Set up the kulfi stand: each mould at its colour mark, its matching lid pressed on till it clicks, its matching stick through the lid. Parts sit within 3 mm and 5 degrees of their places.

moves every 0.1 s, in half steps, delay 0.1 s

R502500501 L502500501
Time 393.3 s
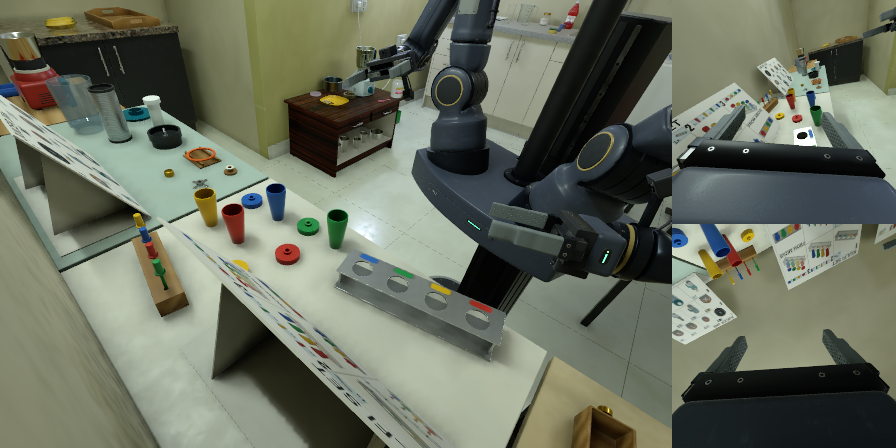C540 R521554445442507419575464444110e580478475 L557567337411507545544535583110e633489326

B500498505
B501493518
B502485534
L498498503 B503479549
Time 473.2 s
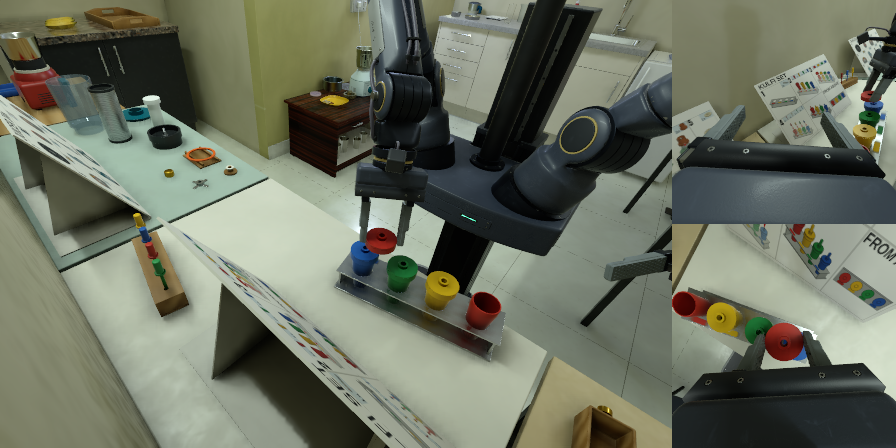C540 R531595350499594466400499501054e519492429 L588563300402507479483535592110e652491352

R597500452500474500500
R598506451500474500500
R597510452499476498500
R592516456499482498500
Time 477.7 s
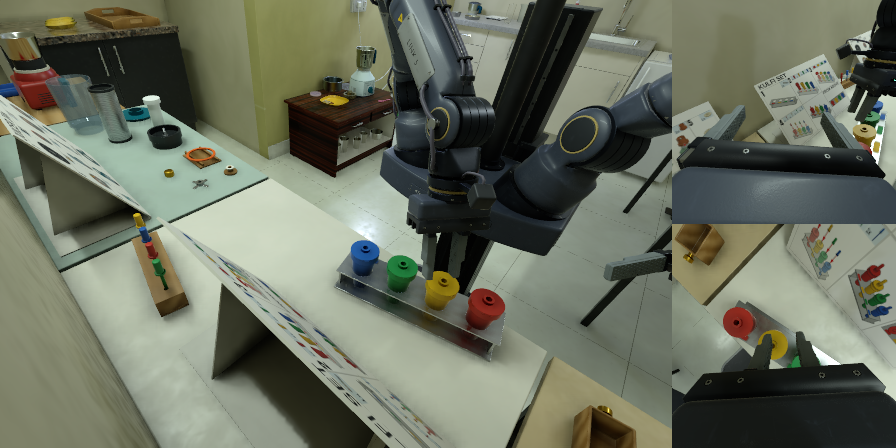C540 R542596337504594466401500487032e519497420 L588563300402507479483535592110e652491352

R391494532498522501500
R393496531500524500500
R391498532500524500500
R390500533498524501500
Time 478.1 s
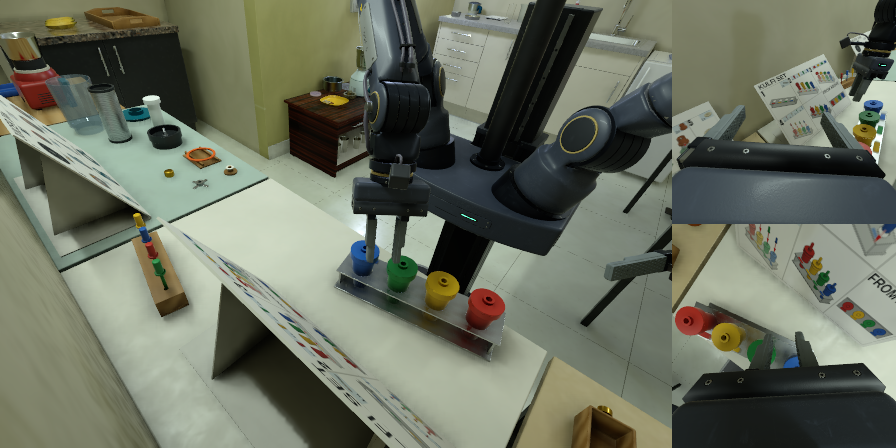C540 R522595342500593465400500501032e514496427 L588563300402507479483535592110e652491352

R394500532498524501500
R394500532498524501500
R391500532498526501500
R391500532498524501500
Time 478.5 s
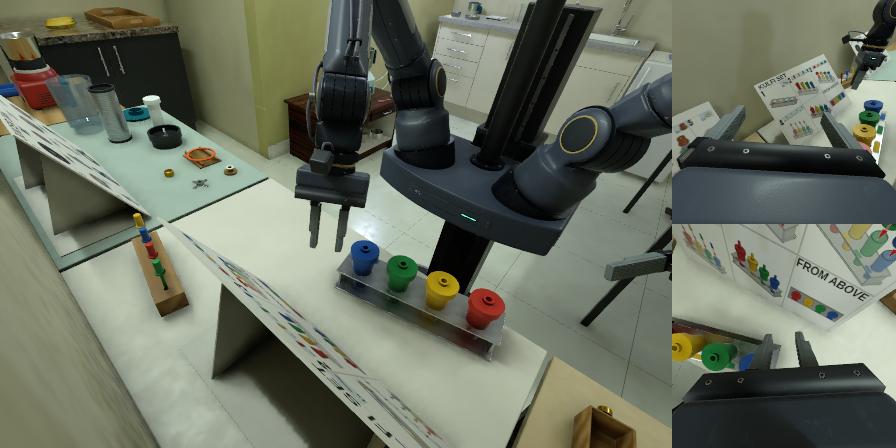C540 R498596349493593464402500519032e508496434 L588563300402507479483535592110e652491352

R394500532498524501500
R394500532498524501500
R396500531498524501500
R391500532500524500500
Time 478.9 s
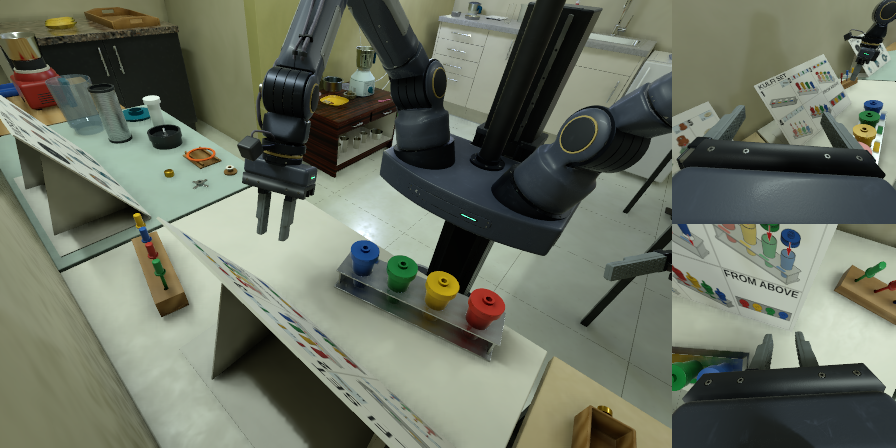C540 R472596356485593465408500539032e501500439 L588563300402507479483535592110e652491352

R394500532500524500500e468528511
R394500532498522501500
R392502533498522501500
R394500532498520501500
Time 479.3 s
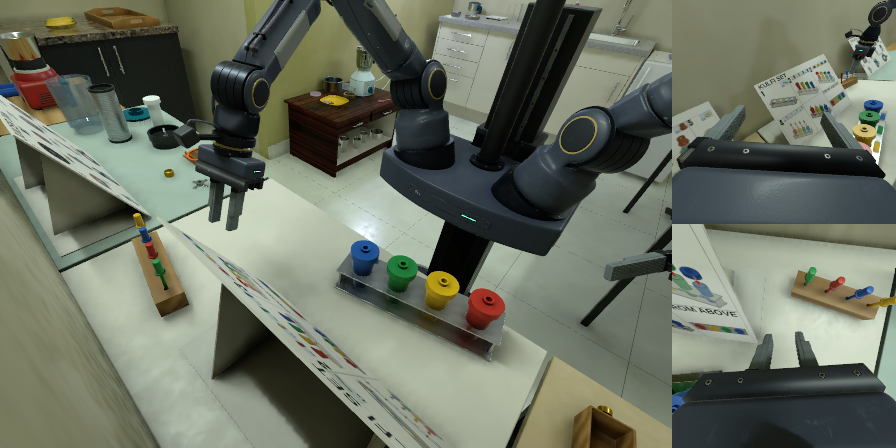C540 R449596362480593468416500554032e494506441 L588563300402507479483535592110e652491352

R394500532498518501500
R394500532500518503500
R396502531500516503500
R399502529498514501500
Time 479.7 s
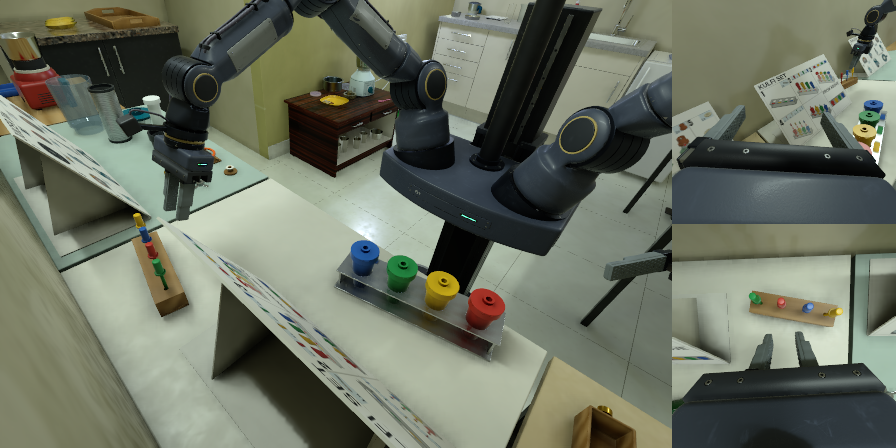C540 R426597368475592471424500565032e488515440 L588563300402507479483535592110e652491352

R406502528498512501500
R431502522
R454502515
R478500507
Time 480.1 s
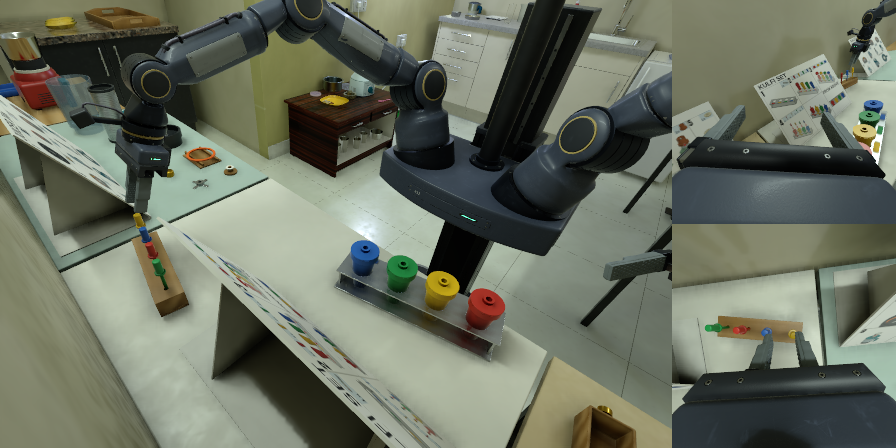C540 R407598373473592472429500570032e482526438 L587563300402507479483535592110e652491352

hold
hold
hold
hold
hold
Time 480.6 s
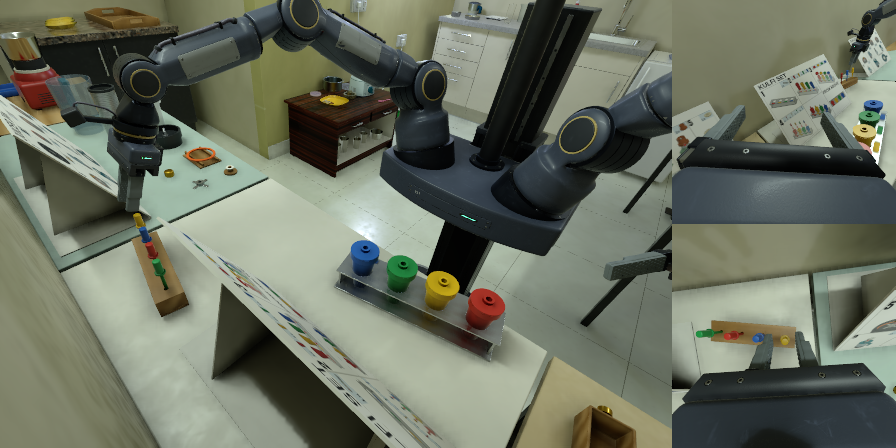C540 R406598374473592472429500570032e482527438 L588563300402507479483535592110e652491352

R502496499
hold
R503498500
hold
hold
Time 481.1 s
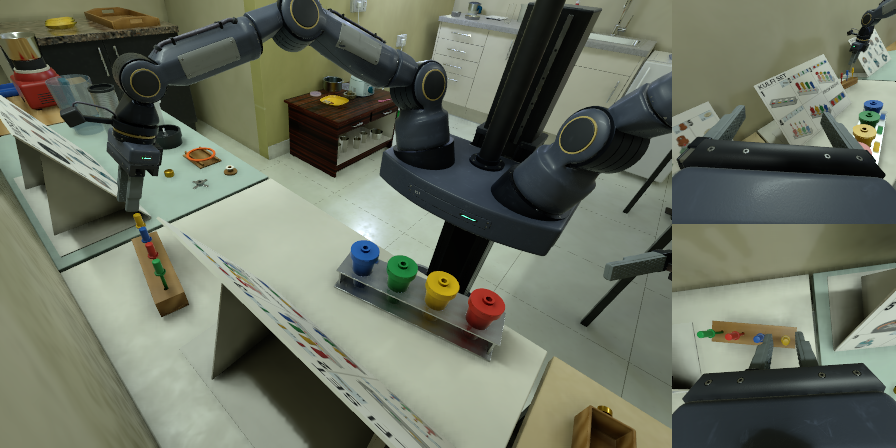C540 R406598373473592472429500570032e482527438 L588563300402507479483535592110e652491352

R502514503500502500500
R505530504
R505540504
R502540503500500500489
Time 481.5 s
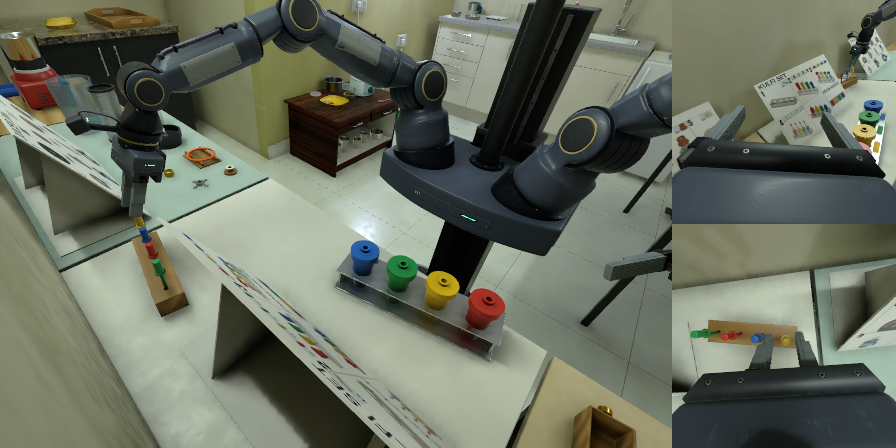C540 R406603373472592472429500571032e481528438 L588563300402507479483535592110e652491352

R502536503
R502526503
R501512502
R501502502
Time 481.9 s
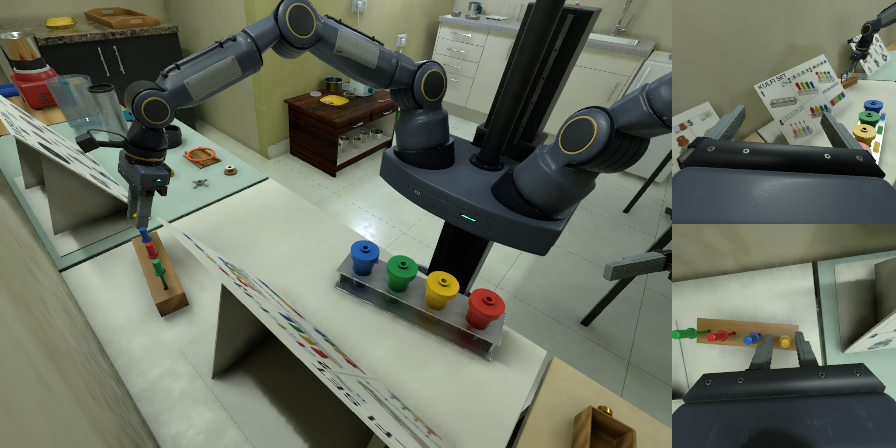C540 R406609374473592472429500571021e480530437 L588563300402507479483535592110e652491352

hold
R501498502500500500479
hold
hold
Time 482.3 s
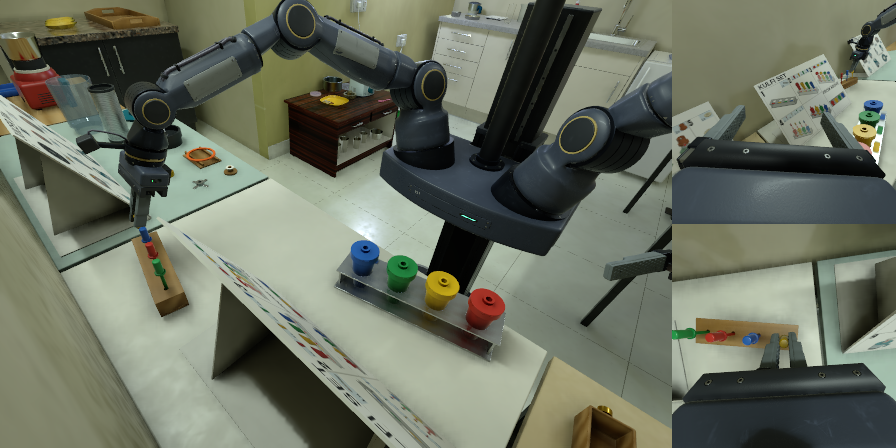C540 R406609374473592473429500570012e480530437 L588563300402507479483535592110e652491352

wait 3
R501478502
R501456502
R501438502
R506434501
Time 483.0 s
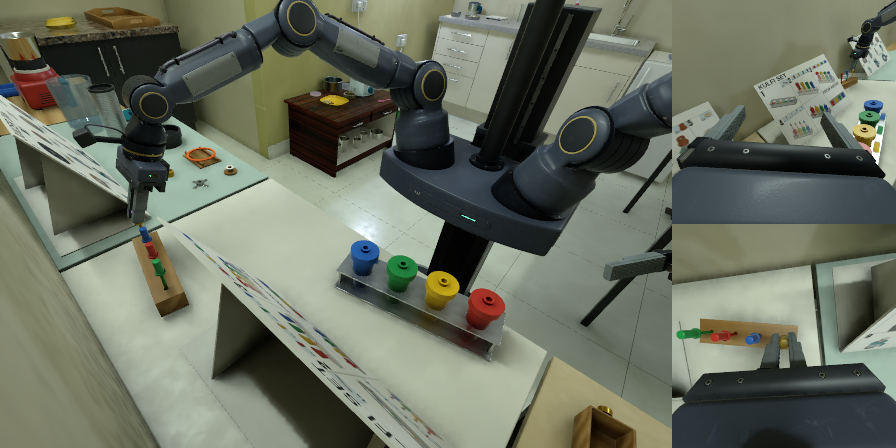C540 R406603374473592472429500570012e482527438 L588563300402507479483535592110e652491352

R520442497500498500500
R542454493500494500500
R572466486500488500500
R594474479500486500500
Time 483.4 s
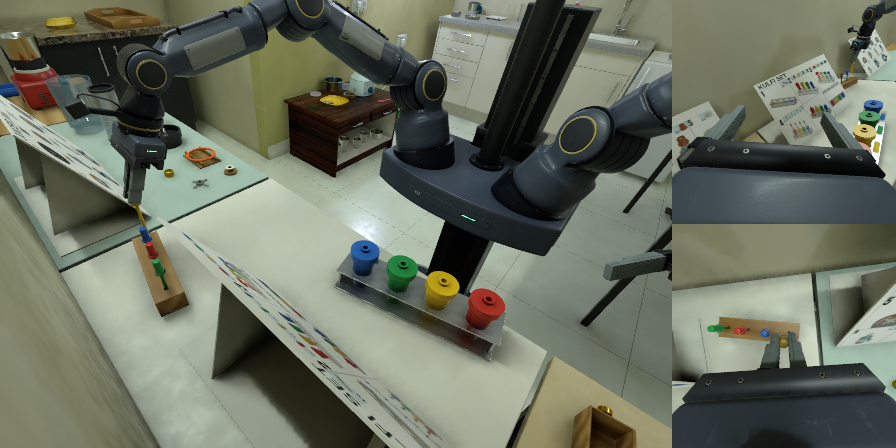C540 R413592372473592472427500568012e486517440 L587563300402507479483535592110e652491352

R605480476500484500500e533444520
R608484474500482500500
R608484474500480497500
R605484473500478497500
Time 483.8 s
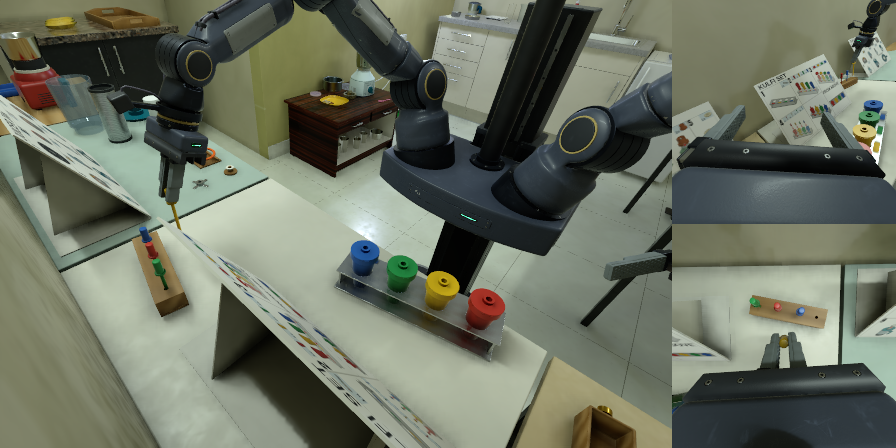C540 R432589368476592469420499560012e492507444 L588563300402507479483535592110e652491352

R605484473500476500500
R607486472500476500500
R607486472500478500500
R605486473499476498500
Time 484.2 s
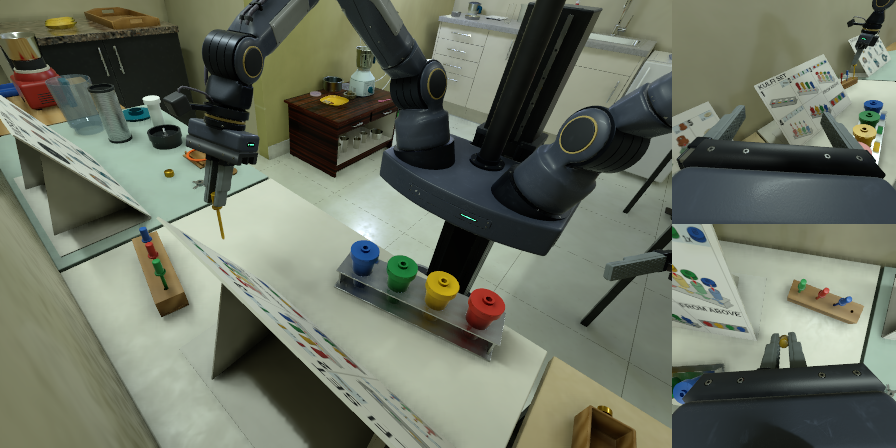C540 R458585361482592465410499544012e501498446 L588563300402507479483535592110e652491352

R607486472499476498500
R610486472502476499500
R610486472502474499500
R608486474500474500500
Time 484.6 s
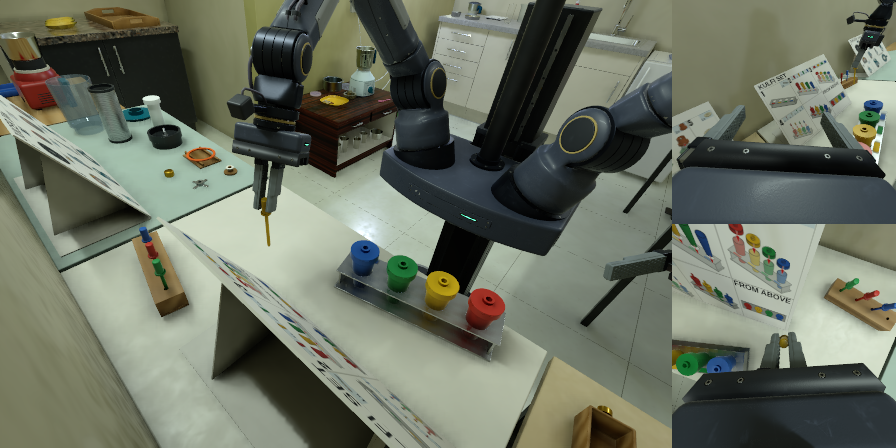C540 R481582355489592463404500527012e507494445 L588563300402507479483535592110e652491352

R608486474500476500500
R606486475500478500500
R606488475499478498500
R609488475499478498500e513498480
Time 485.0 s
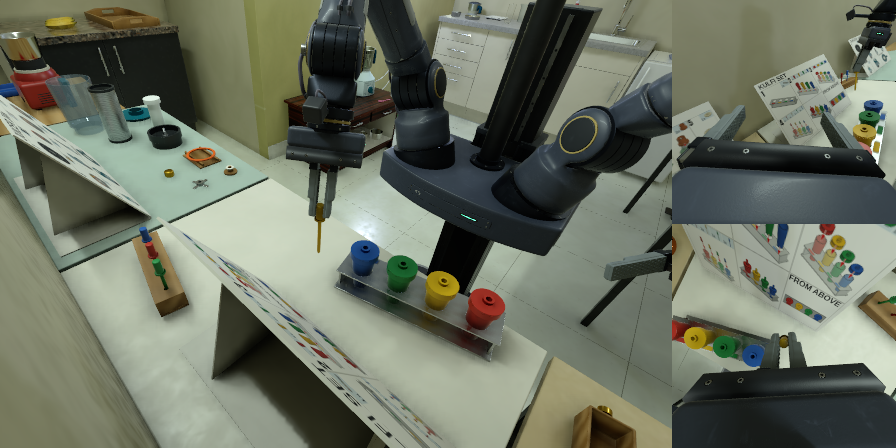C540 R504580349496592461400499510012e512491442 L588563300402507479483535592110e652491352

R606492478500480500500
R606494478500480500500
R612496478499482498500
R606500481499484498500
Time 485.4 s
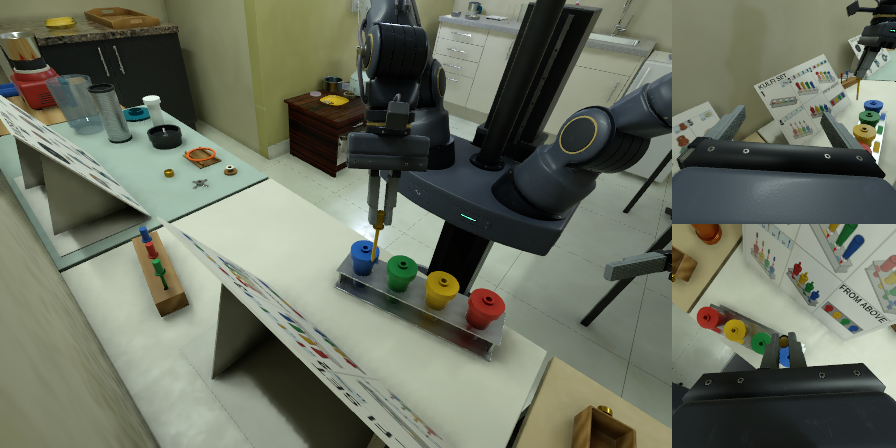C540 R528578344502592461400500494012e516491436 L588563300402507479483535592110e652491352

R602504483500486500500
R595508486500488500500
R571506491
R546506495
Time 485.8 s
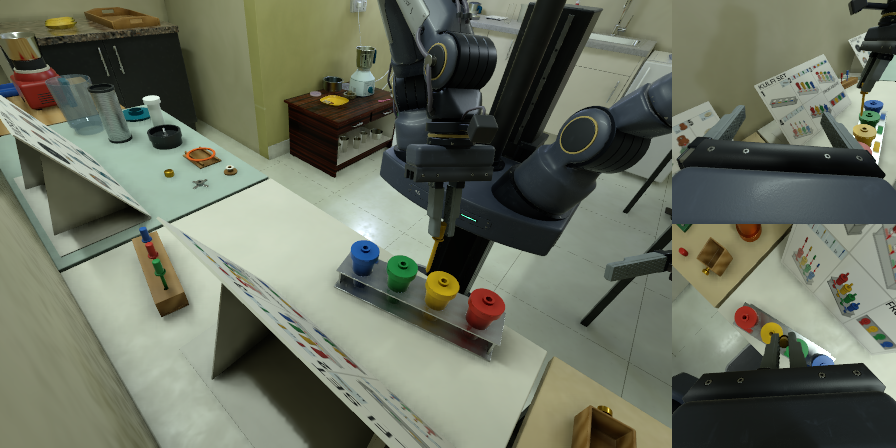C540 R547580340505592461401500486012e521490430 L588563300402507479483535592110e652491352

R522502499
hold
R501498502
R501498502500498500500
